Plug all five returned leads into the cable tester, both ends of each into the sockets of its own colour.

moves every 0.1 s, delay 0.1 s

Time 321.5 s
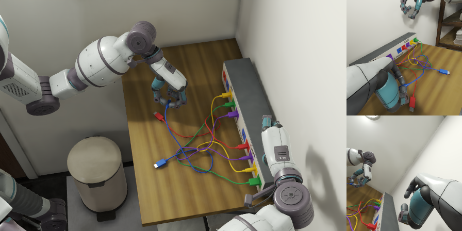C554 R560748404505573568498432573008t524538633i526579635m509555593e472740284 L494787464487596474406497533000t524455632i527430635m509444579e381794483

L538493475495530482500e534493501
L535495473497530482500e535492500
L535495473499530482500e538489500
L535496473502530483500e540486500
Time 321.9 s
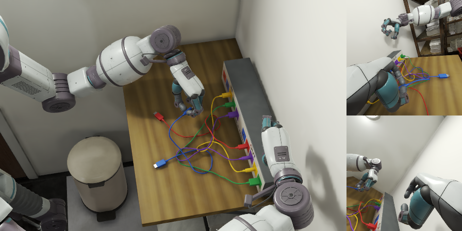C554 R560748404505573568498432573008t524538633i526579635m509555593e472740284 L510785453498596471431520569000t524455632i527430635m509444579e396791484

L534498473504530483500e542484500
L533500473506530484500e544482500
L533502475507529486500e545480499
L535507478505520491500
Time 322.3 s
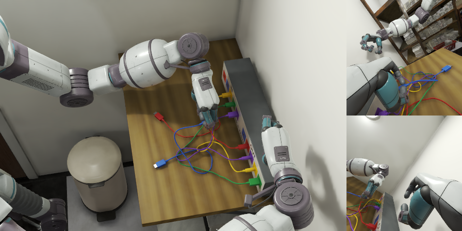C554 R560748404505573568498432573008t524538633i526579635m509555593e472740284 L524785442509596475473527592000t524455632i527430635m509444579e413784484

L536514482503510495500t501494498i502508496
L531519489
L526518496
L519516500500500500500
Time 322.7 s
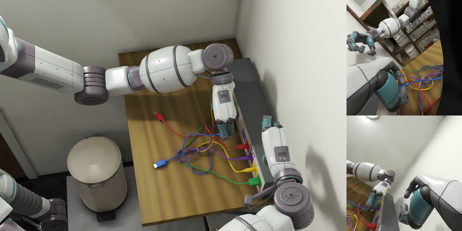C554 R561748404505573568498432573008t524538633i526579635m509555593e472740284 L538790435512597477488524596000t524455633i528431635m509444579e428778480

L513512502
L507507501
hold
hold
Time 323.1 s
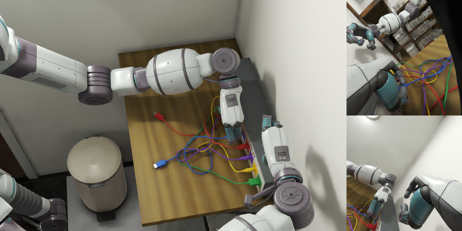C554 R561748404505573568498432573008t524538633i526579635m509555593e472740284 L543795436511597477488525596000t524455633i528431635m509444579e432776479

hold
hold
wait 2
L500501501
hold
